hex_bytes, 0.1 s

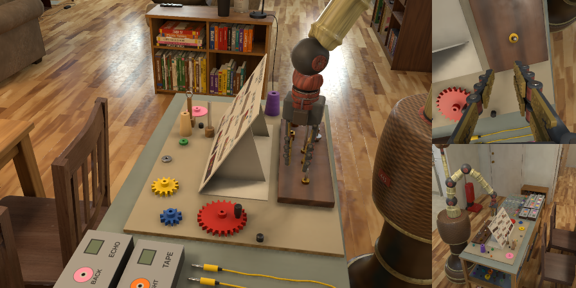R 211 606 887, 1 100 2, 94 0 -35, 33. Base. Camera 751, 0 53 85, 100 0 0

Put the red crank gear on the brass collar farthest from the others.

7357207DF816813637B6B800800800
